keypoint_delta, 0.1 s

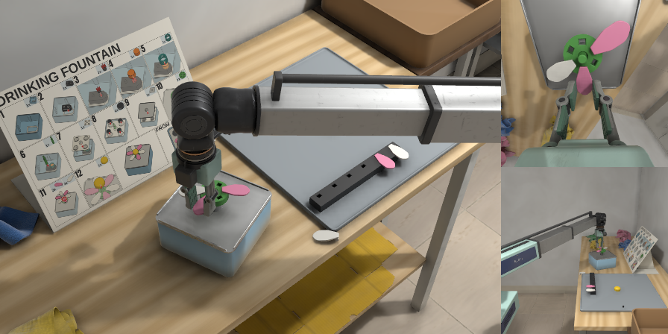R -89 961 824, 0 100 0, 88 0 -47, 26. Base. Camera 1109, 0 72 69, 100 0 0

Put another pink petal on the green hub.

R500500501487501505513500491 B500500500
